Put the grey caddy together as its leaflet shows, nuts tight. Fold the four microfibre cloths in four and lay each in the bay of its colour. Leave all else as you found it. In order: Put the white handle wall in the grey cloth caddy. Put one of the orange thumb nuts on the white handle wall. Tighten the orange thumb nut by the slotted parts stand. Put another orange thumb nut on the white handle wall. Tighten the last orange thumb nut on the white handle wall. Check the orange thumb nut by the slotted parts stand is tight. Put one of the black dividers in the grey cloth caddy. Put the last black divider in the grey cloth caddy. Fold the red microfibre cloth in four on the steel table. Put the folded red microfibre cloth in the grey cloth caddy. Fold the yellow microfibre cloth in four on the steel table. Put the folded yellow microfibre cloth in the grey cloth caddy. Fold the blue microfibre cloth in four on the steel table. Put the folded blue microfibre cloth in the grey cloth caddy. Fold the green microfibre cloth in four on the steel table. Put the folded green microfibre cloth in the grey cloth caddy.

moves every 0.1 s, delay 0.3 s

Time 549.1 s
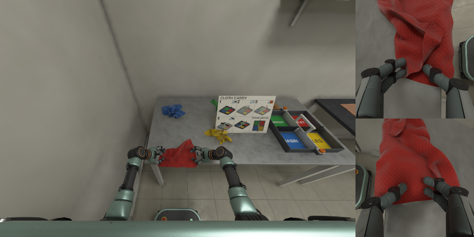C549 R526697336438573530501462592031t500476645i512524646m488524646e562633242 L473696336547582533500538407031t500524645i512476647m488476646e445633238 E500549

R512491476516499501500t500502500 L487491478516503495500t500499500
R513497473517499502500t500507499 L485498474517504495500t500493498
R513501474517498502500t500508499 L484501475517504495500t500492498
R514503474517498502500 L484503475517504495500
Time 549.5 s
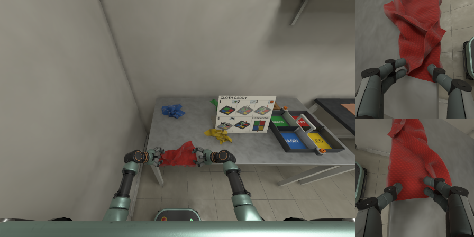C549 R530693330438569539499450587041t500467647i512524646m488524646e566633228 L471693330551575542498549413041t500534647i512476647m488476646e439633225 E500549

R514503474517498502500 L484504476517504495500t500497499
R515503474517498502500 L484503475517504495500t500498500
R514504474518498502500 L484504475517504495500
R510509479518499502500 L488509480517504496500
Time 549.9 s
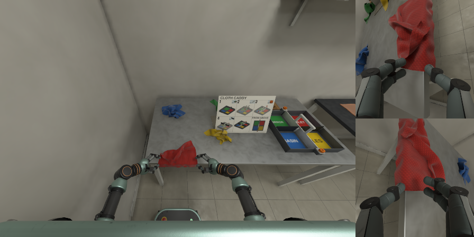C549 R534693322436558550498433574033t500474646i512524646m488524646e571631218 L465693322558562553498566425034t500527646i512476647m488476646e432631216 E500549

R505516485517500501500 L492515485518503497500
R502520490517500500500 L496520489518502498500
R501521491517500500500 L498521491517502498500
R502517492515500500500 L499518492515502499500
